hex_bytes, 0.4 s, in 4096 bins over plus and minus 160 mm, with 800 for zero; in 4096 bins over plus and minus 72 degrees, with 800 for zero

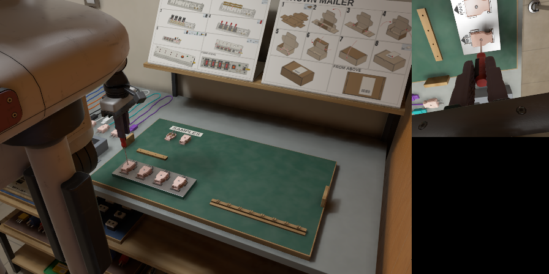R -242 540 883, 0 100 -1, -36 -1 -93, 15. Base. Camera 1505, 0 54 84, 100 0 0

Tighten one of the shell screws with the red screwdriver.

80C81B8048077FDBAEF45800800800
